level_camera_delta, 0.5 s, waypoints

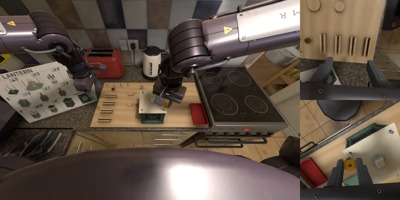R 70 388 227, 0 100 0, -91 0 42, 24. L -271 405 308, 0 100 0, 0 0 -100, 66. Base. Head 0 57. Camera 628, 0 84 54, 100 0 0

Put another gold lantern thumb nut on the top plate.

R500531500500500500494 L500499500500500499500 B500500500 E501500
